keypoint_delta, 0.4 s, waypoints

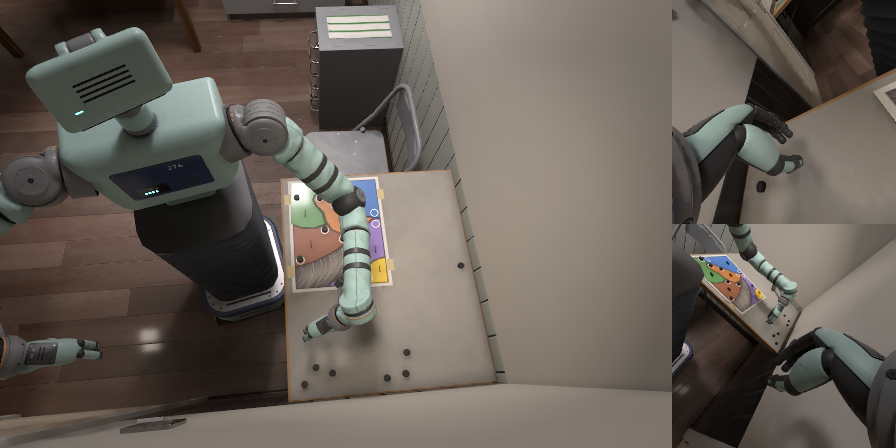R -437 778 39, 0 100 0, 100 -1 4, 15, tips 13 25 105, 18 53 105, 3 54 105. L -4 1078 113, -2 100 0, 87 2 50, 27, tips 13 -19 104, 20 -59 106, 5 -60 105. Base. Camera 1137, 4 93 36, 100 -4 0

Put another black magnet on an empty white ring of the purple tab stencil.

R499500500506500500497500500t500501500m500500500 L497513418497499498508500498t500498499i500503499m500502500 B500500500
